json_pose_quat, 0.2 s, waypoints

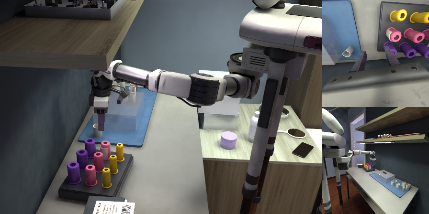R 655 370 932, 3 4 -100, -55 84 1, 52. Base. Camera -20 1201 1555, 41 -79 -46, -88 -47 3
{"arm": {"position": [0.655, 0.370, 0.932], "rotation": [0.021, -0.286, 0.958, 0.012], "gripper": 0.052}, "base": [0.000, 0.000, 0.000]}

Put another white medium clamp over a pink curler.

{"arm": {"position": [0.699, 0.327, 0.933], "rotation": [0.041, -0.421, 0.906, 0.020], "gripper": 0.054}}
